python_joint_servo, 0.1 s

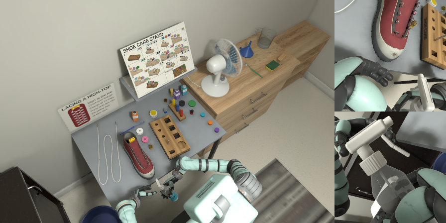R joints 28 33 -44 103 125 -69 58, 302 23 88, -78 63 2, 54 68 -50, 12, tips 12 27 103, 18 58 104, 4 46 103. L joints 12 12 -1 127 99 -118 119, 370 78 136, -29 -93 -24, -71 3 71, 62, tips 13 -2 105, 18 -77 105, 4 -76 105. Torso joints 233. Base. Camera 27 286 1505, 42 -35 -83, -61 -79 3
right.servo_j([0.495, 0.570, -0.762, 1.790, 2.183, -1.210, 1.018])
right.gripper.move(0.012)
right.move_thumb(0.012, 0.027, 0.103)
right.move_index(0.018, 0.058, 0.104)
right.move_middle(0.004, 0.046, 0.103)
left.servo_j([0.215, 0.216, -0.021, 2.219, 1.736, -2.056, 2.080])
left.gripper.move(0.062)
left.move_thumb(0.013, -0.002, 0.105)
left.move_index(0.018, -0.077, 0.105)
left.move_middle(0.004, -0.076, 0.105)
torso.move(0.233)
base.move(0.000, 0.000, 0.000)

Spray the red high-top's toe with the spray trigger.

right.servo_j([0.502, 0.568, -0.765, 1.784, 2.192, -1.219, 1.017])
right.gripper.move(0.001)
right.move_thumb(0.014, 0.047, 0.096)
right.move_index(0.018, 0.056, 0.104)
right.move_middle(0.005, 0.033, 0.097)
left.move_thumb(0.013, -0.002, 0.104)
left.move_index(0.018, -0.076, 0.105)
